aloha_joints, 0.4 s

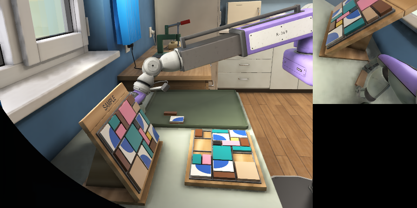R joints -17 79 209 23 -48 -40, 763 292 795, 0 0 -100, 69 72 0, 47, tips 15 17 122, 24 79 123, 6 79 122, -8 30 73, -17 31 63. Torso joints 630. Base. Camera 591 1180 1205, 9 -94 -33, -100 -8 -4
[-0.301, 1.376, 0.209, 0.404, -0.830, -0.695, 0.51, 0.015, 0.017, 0.122, 0.024, 0.079, 0.123, 0.006, 0.079, 0.122, -0.008, 0.030, 0.073, -0.017, 0.031, 0.063, 0.630, 0.000, 0.000, 0.000]

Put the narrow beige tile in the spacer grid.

[-0.300, 1.391, 0.207, 0.399, -0.845, -0.688, 0.34, 0.016, 0.027, 0.120, 0.023, 0.076, 0.123, 0.006, 0.074, 0.122, -0.008, 0.028, 0.067, -0.016, 0.030, 0.060, 0.630, 0.000, 0.000, 0.000]
